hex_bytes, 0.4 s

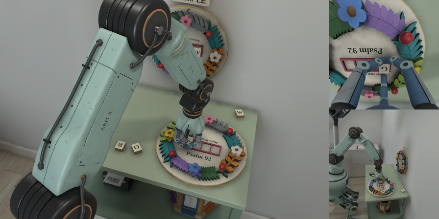R 106 780 694, -1 100 2, -70 -2 72, 29, tips 0 -6 147, 7 5 147, -46 26 147. Base. Camera 812, 3 67 74, 100 -4 0

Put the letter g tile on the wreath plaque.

8578216F1800800800C9C8007C68098008008007F0811800800800800
